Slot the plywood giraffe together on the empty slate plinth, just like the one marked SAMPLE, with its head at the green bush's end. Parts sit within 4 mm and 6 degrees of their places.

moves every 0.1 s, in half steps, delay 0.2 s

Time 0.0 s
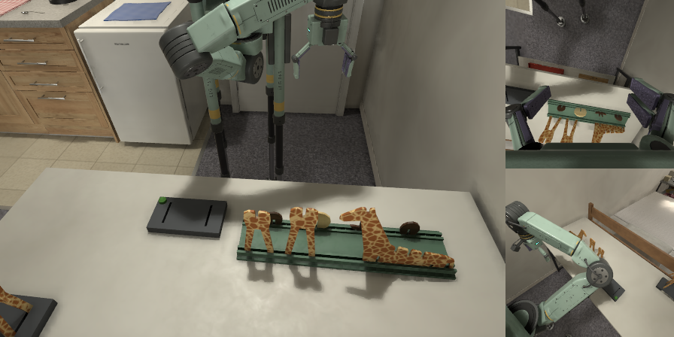C543 R540600444500600500600500508120e459571424

hold
B504503501
B514511504
B526521508
B536529512
B540532513
B537529511
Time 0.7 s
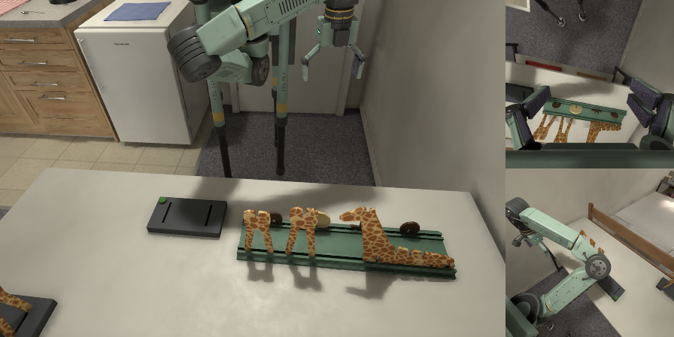C543 R548599439500600500600500510120e464571419

B530524509
B518514506
hold
hold
hold
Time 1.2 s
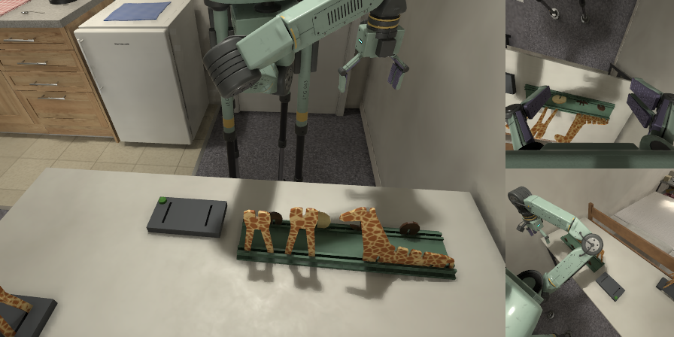C543 R566600426500600500599500513120e485571402

hold
hold
hold
hold
R500492500e500490500
R500476500e500476500
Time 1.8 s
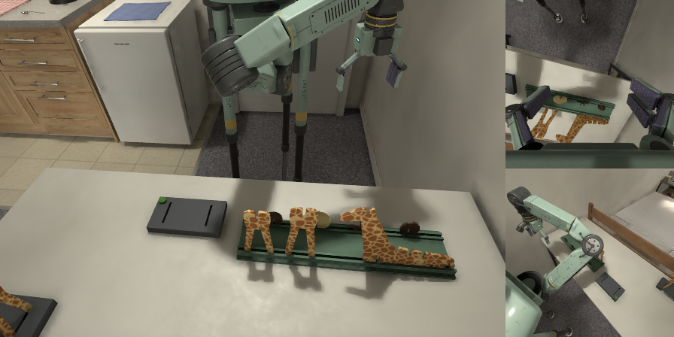C543 R565599427500600500599500513120e484571402

R500460500e500462500
R500458500e500458500
R500466500e500464500
R500482500e500480500
hold
